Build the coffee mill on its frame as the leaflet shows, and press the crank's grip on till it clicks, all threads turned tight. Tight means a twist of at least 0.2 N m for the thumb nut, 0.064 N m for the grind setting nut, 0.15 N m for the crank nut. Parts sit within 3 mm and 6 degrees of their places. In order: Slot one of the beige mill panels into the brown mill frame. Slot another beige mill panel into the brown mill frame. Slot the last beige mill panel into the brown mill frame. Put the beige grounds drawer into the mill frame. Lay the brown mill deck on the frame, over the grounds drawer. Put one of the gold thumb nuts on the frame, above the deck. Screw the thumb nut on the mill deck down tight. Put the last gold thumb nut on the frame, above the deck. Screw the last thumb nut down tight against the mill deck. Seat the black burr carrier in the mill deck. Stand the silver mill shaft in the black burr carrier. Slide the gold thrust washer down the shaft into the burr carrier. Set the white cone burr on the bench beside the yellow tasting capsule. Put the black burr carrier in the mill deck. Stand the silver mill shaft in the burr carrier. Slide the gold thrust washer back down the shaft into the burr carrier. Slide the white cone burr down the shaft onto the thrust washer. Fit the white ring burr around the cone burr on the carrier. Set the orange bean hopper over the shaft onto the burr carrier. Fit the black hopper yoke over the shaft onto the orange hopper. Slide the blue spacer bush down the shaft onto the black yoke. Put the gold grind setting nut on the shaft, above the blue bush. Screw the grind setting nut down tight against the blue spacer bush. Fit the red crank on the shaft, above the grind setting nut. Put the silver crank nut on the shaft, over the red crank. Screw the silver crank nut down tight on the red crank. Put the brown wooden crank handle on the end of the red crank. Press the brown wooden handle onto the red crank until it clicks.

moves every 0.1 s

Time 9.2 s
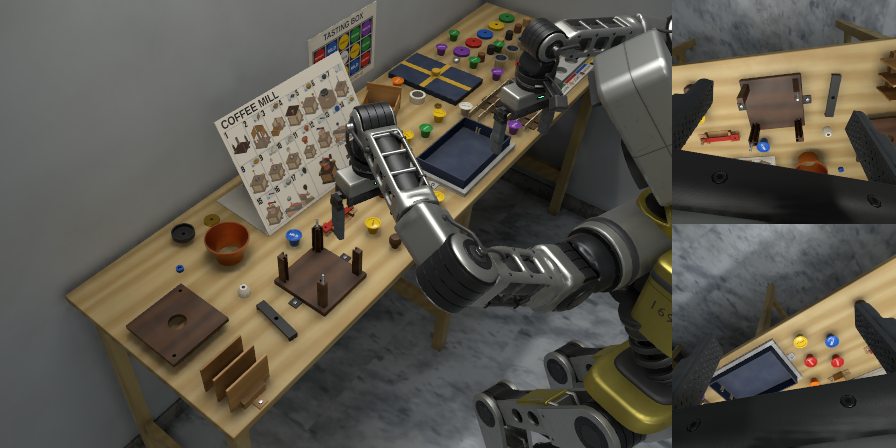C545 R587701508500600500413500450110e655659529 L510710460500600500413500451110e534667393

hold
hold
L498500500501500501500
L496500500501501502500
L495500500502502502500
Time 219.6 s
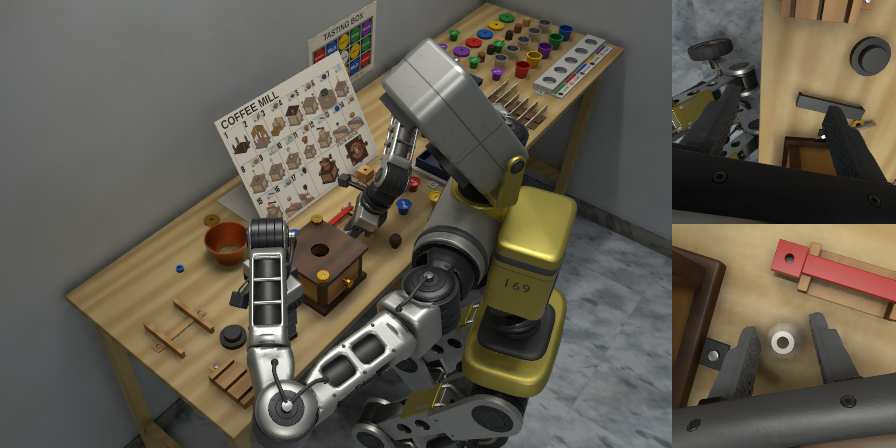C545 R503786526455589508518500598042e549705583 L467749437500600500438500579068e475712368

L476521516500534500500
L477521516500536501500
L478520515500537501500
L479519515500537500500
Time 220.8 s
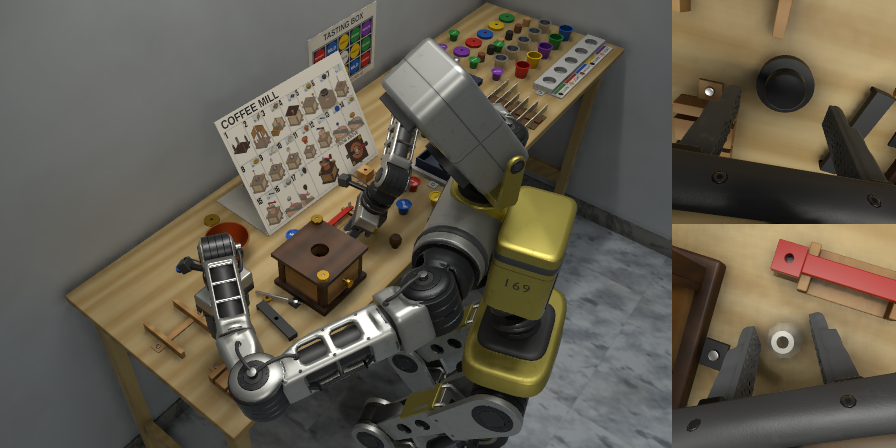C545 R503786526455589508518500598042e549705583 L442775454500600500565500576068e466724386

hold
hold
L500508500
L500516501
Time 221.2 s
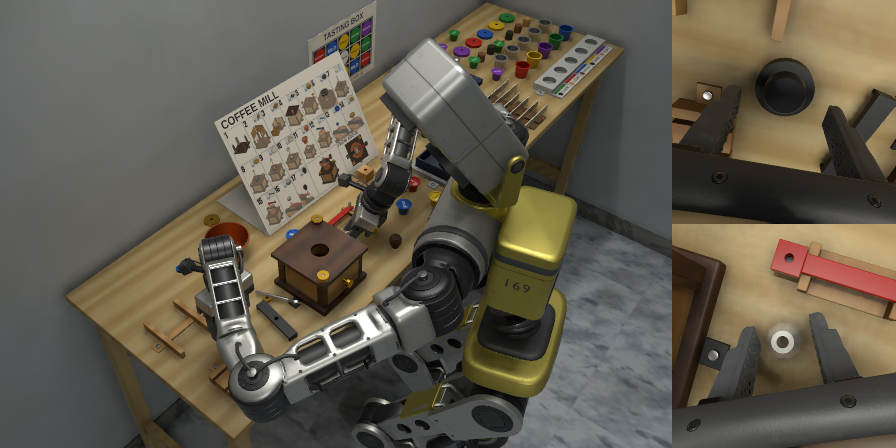C545 R503786526455589508518500598042e549705583 L442778455500600500565500576068e466724386

L500520501
L500520500e501504500
L500517500
L499512500
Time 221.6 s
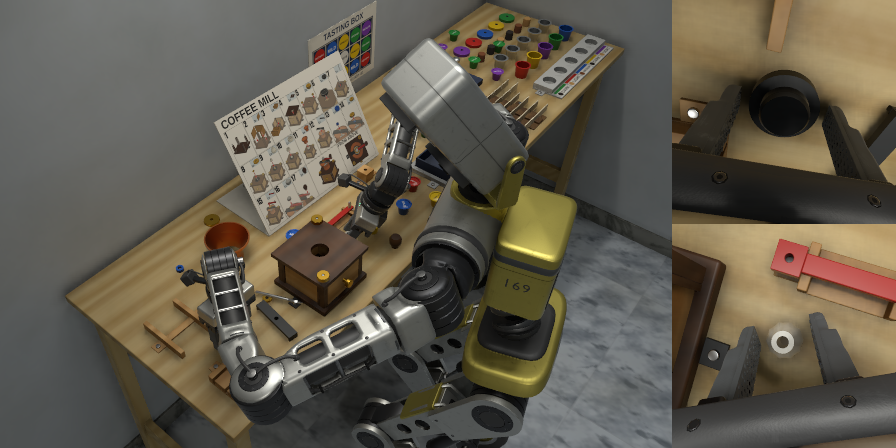C545 R503786526455589508518500598042e549705583 L442785455500600500565500576068e466727387

L500506500
hold
hold
L500500500500500500460
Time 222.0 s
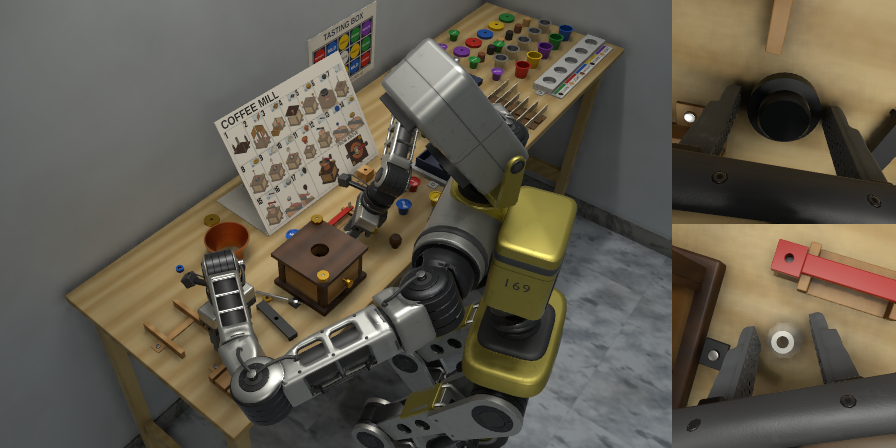C545 R503786526455589508518500598042e549705583 L442786455500600500565500576068e466727387

L500500500500500500460
L500500500500500500460
L500500500500500500490
L500500500500500500490
L500500500500500500490
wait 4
R500492500 L500492501
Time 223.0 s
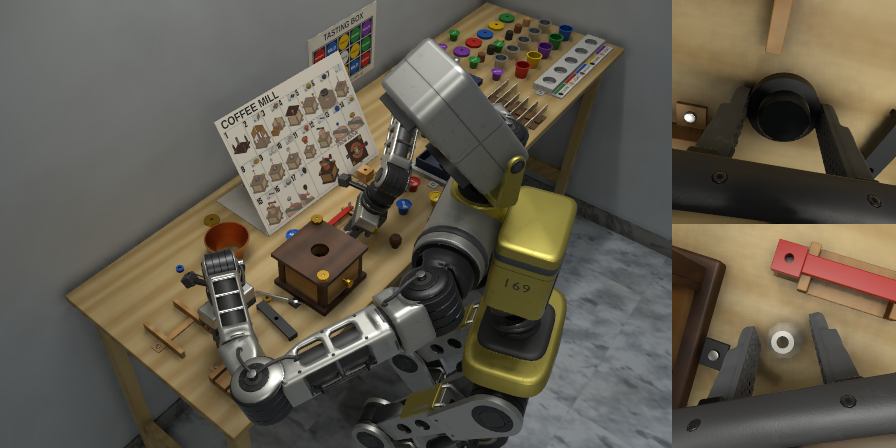C545 R503785526455589508518500598042e549705583 L442786455500600500565500576055e466727387

R500484500 L501482502501500498500
R500479500 L506468509505501493500
R498476500500498500500e507481501 L510458516509502488500
R493466502500492500500e517472504 L514452523513503483500
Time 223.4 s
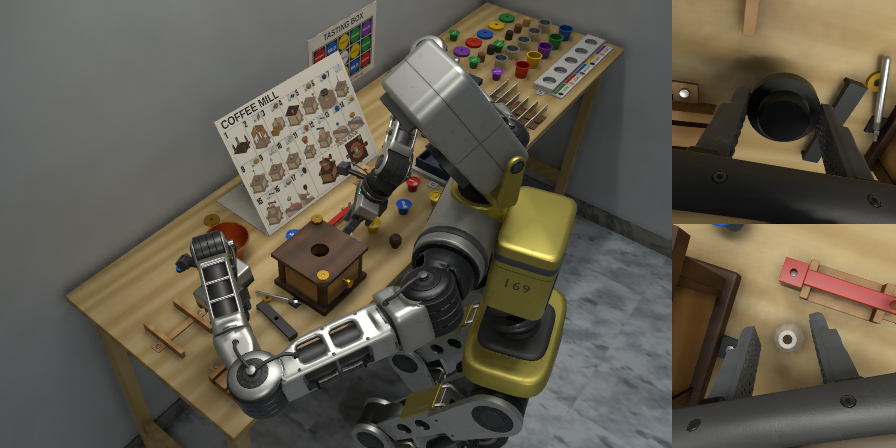C545 R502775526455589507515500599042e552700584 L445771460513599509565484574055e465724388

R488456504500486500500e526467504 L517448528516504480500
R483450505500481500500 L519446530518504477500
R479448505500477500526 L520447531520504475500
R478446504500475500500 L519447531522504474500
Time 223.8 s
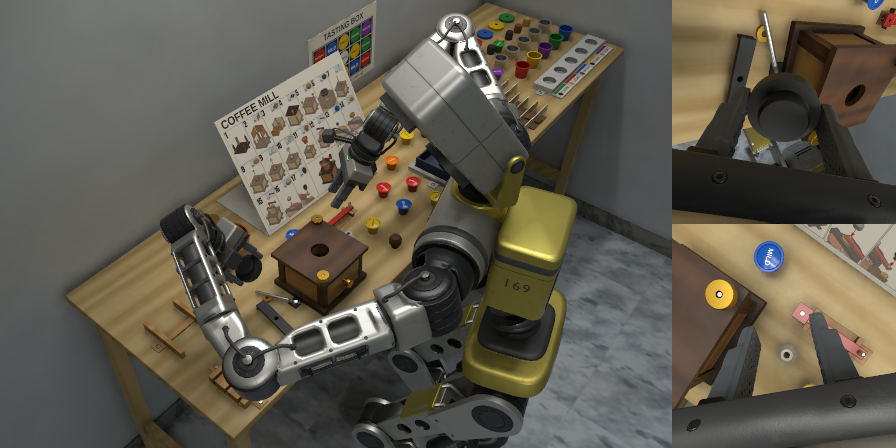C545 R494753529455589493485500599056e564687585 L454748473547582533556443560055e463722393

R480446504499474501500 L519446531523504474500
R482445502497474506500 L518446530524503474500
R485443500495477511500 L518446530524503474500
R488441497492482516500e521505504 L518446530523502474500
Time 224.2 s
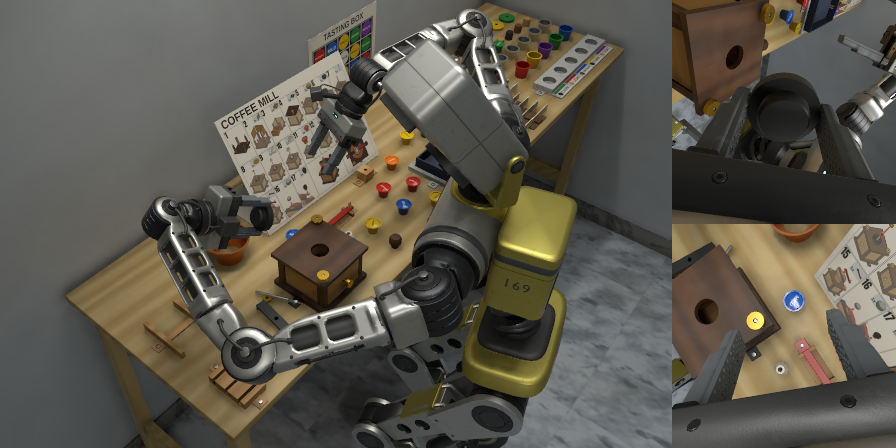C545 R487728529450582472452501588068e572685586 L462724486575541552529409531055e461725402

R491440494488487520500e524507504 L517444530523502475500
R496438491486493523500 L517443529523501476500
R500438488485497523500 L517444529521500478500
R504441482485499522500 L517447528519500480500
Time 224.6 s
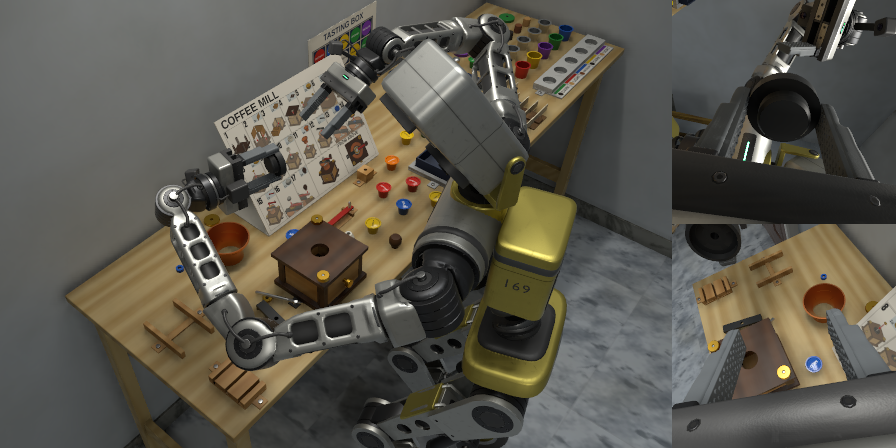C545 R485701525430554452443500582068e583688587 L470700499582495557495400500055e462731412

R506445479485500520500 L516452526516500483500
R504457477488500515500 L514465520511499488500
R500470477492500511500e499491498 L511478514506499493500
R495484479495500508500e494488497 L506490507503500497500
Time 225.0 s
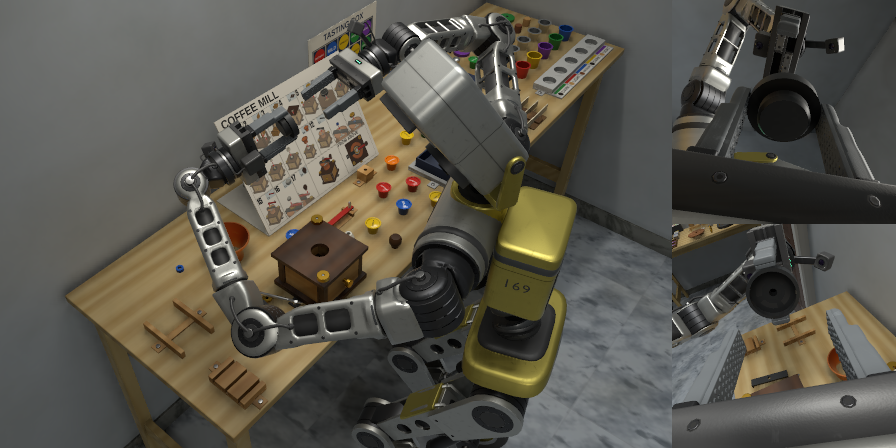C545 R486684515421530446444500583068e585688587 L475686506579474555479403486055e463734421

R492494484497499505500
R493499492498499502500
R497501498 L500501500
R500501500
